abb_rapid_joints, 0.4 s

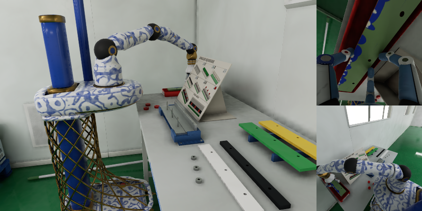R joints -39 71 -21 49 14 67 116, 600 287 50, -1 -14 -99, -2 -99 14, 58, tips 0 -47 145, 25 20 142, -25 20 142. Torso joints 576. Base. Camera 118 -1160 406, 15 94 -30, 98 -17 -4
MoveAbsJ [-39.3,70.8,-21.2,49.0,14.4,66.9,116.0], vmax, fine, tool0;
g_MoveTo 58.0;
Set_thumb [0.0,-47.3,145.3];
Set_index [24.9,19.6,142.3];
Set_middle [-25.1,19.9,142.5];
Set_torso [575.5];
Set_base [0.0,0.0,0.0];

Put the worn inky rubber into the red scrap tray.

MoveAbsJ [-39.2,71.7,-21.0,49.2,14.6,65.7,116.0], vmax, fine, tool0;
g_MoveTo 42.9;
Set_thumb [0.0,-25.6,140.7];
Set_index [24.8,4.9,139.3];
Set_middle [-24.9,5.2,139.5];
Set_base [0.0,0.1,0.0];
